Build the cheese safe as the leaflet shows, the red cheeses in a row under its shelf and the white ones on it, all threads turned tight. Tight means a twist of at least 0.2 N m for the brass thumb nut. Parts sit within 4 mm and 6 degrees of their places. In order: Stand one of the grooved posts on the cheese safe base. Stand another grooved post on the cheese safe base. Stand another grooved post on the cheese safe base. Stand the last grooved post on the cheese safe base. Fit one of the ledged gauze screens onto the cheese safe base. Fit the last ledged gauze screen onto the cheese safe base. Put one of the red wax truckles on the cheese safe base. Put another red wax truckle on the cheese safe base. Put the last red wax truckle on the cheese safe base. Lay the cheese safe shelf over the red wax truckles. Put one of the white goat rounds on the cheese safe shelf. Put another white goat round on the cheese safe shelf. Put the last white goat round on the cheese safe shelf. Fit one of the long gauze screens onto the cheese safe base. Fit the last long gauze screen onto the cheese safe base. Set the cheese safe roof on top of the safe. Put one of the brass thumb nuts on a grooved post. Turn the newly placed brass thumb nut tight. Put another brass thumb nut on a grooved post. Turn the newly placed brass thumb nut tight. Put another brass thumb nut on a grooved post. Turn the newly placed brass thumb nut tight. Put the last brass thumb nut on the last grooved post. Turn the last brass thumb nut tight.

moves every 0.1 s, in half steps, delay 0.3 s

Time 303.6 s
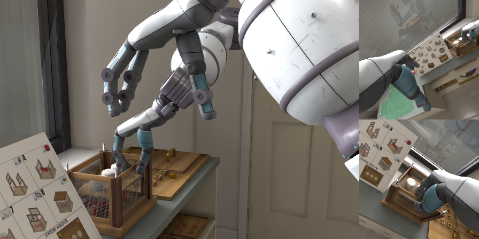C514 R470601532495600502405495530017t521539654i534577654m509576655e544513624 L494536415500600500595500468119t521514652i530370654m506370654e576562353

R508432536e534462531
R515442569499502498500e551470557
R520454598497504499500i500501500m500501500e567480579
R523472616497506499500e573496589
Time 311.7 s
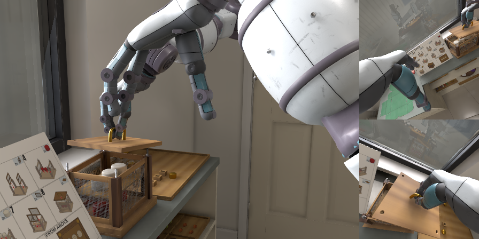C514 R457582542499600493414503551000t522555652i533567654m509565654e547505624 L494536415500600499595500468119t521514652i530370654m506370654e576562353

R501498502
hold
hold
hold
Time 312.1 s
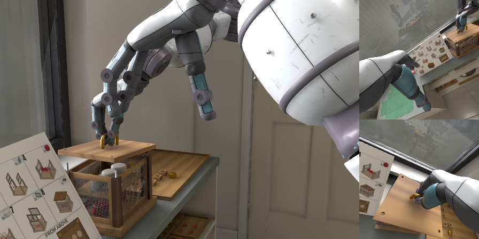C514 R455583537498600493414502551000t522555652i533567654m509565654e545506621 L494536415500600500595500468119t521514652i530370654m506370654e576562353

R500500496506494498500
R498504490512490497500
R497504486514490497500
R497504488512492497500
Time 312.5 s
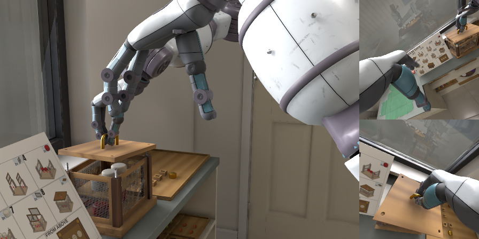C514 R455583537499600493414502551000t522555652i533567654m509565654e545506620 L494536415500600500595500468119t521514652i530370654m506370654e576562353

R499502492507494497500
hold
hold
hold
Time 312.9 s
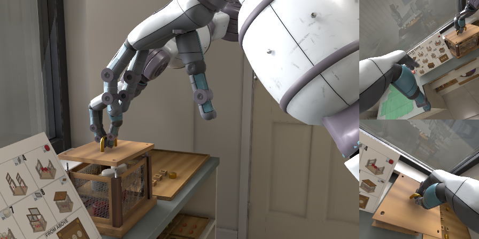C514 R454585535501600501411500545000t522555652i533567654m509565654e543505616 L494536415500600500595500468119t521514652i530370654m506370654e576562353

hold
hold
R499496498508500499500
R499496498514500497500
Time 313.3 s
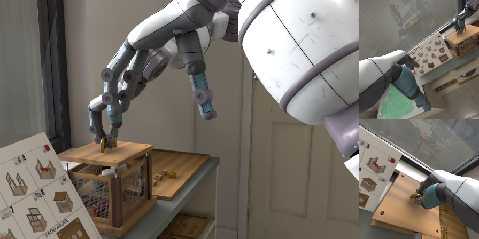C514 R454585535502600502410501544000t522555652i533567654m509565654e542505615 L494536415500600500595500468119t521514652i530370654m506370654e576562353

hold
R499498498504500498500
hold
R501498502
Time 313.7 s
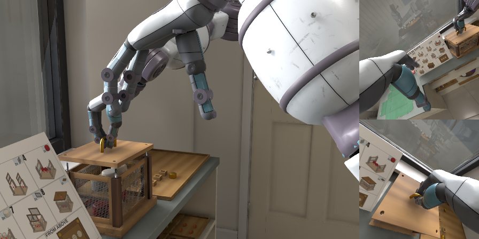C514 R454585535504600508410500544000t522555652i533567654m509565654e541504612 L494536415500600500595500468119t521514652i530370654m506370654e576562353

hold
hold
R502498499503498497500
R502498499503498492500
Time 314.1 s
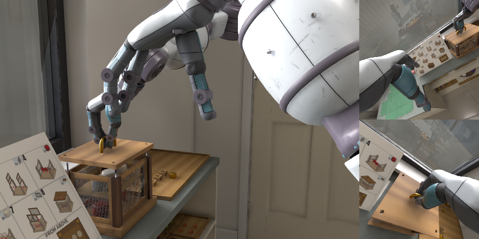C514 R454585535504600509410500544000t522555652i533567654m509565654e541504611 L494536415500600500595500468119t521514652i530370654m506370654e576562353

hold
hold
hold
hold
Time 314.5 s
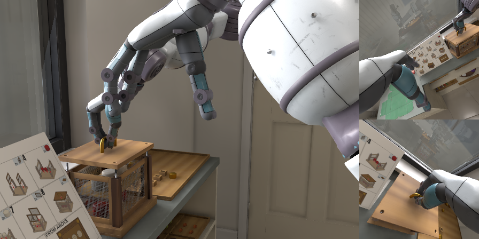C514 R454585535507599510410502544000t522555652i533567654m509565654e541504610 L494536415500600500595500468119t521514652i530370654m506370654e576562353

R502498499504500500500
R500500500
R500502500504500498500
R501502502e500494494
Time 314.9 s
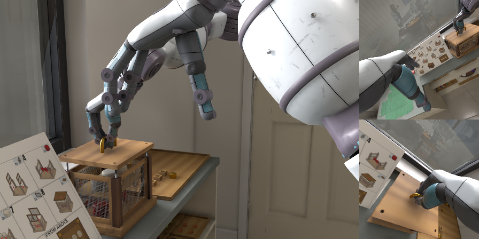C514 R454585535507599510410502544000t522555652i533567654m509565654e541504610 L494536415500600500595500468119t521514652i530370654m506370654e576562353

R501502502
R500502500
R502506499
R502506499
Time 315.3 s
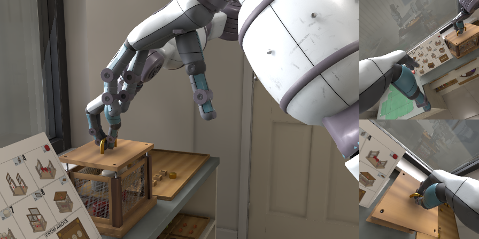C514 R454586535508599513410502544000t522555652i533567654m509565654e540503609 L494536415500600500595500468119t521514652i530370654m506370654e576562353

R500506500
R500504500
hold
R500498500
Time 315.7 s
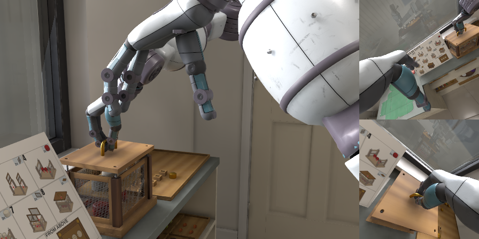C514 R455587535508599513410502544000t522555652i533567654m509565654e540504609 L494536415500600500595500468119t521514652i530370654m506370654e576562353

hold
hold
hold
R500504500
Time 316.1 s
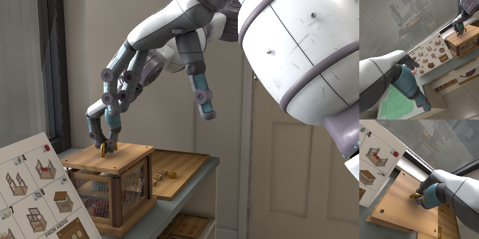C514 R455588535508599513410502544000t522555652i533567654m509565654e540505609 L494536415500600500595500468119t521514652i530370654m506370654e576562353

R500512500499498498500
R499518498500498496500
R497516499500500496500t501509497i499496499m499495498
R498510501t500503499i500499499m500498499
